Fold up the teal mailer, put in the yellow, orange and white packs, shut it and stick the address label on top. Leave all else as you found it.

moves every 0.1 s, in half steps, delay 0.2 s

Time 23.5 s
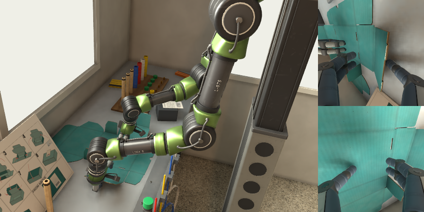C530 R473718517477592468480463409064t500459645i512541647m488541647e559631545 L461715474509573568470567432066t500543646i512460647m488460647e542633446

Rt500496501 L510490535
Rt500495501 L507478525t500498500
Rt500494501 L506468521
Rt500493502 L506460523
L509458531t500495500
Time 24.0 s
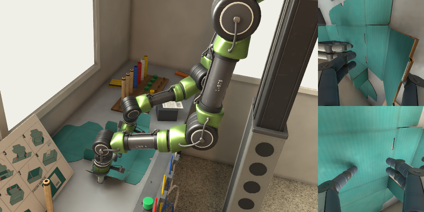C530 R473719518478593469479465409063t500461645i512541647m488541647e558630544 L464713484509573568470567432069t500546646i512460647m488460647e545633446

Rt500493502 L511456537t500493499
L515458547
Rt500493501 L517462553t500492500
L518468558t500494500
L514472550
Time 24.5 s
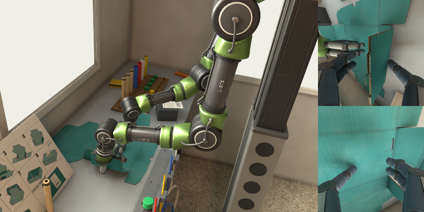C530 R473718517478593470479465409064t500459645i512541647m488541647e558630544 L465704490508574567470566431066t500543645i512460647m488460647e548633446

Rt500492501 L504470517t500498500
L494466479
Rt500491501 L485458446t500499501
Rt500490501 L482448432t500500501
L484426441t500501501
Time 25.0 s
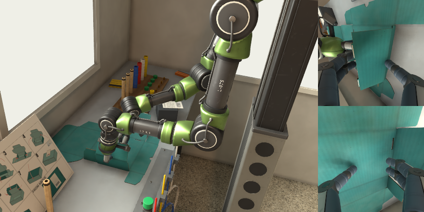C530 R473718517478593469479465409064t500460645i512541647m488541647e558630544 L467698496509573568470567432063t500539645i512460647m488460647e549633446

R503510500t500490501 L491418456498500501500t500502500
R503490500t500490501 L509466450483500511500t500502500
R511468507t500490501 L531534437468500521500
R549456530495500509500t500491500 L557584434465498520500
R596454556495500517500t500501499 L580602446473498514500t500501500
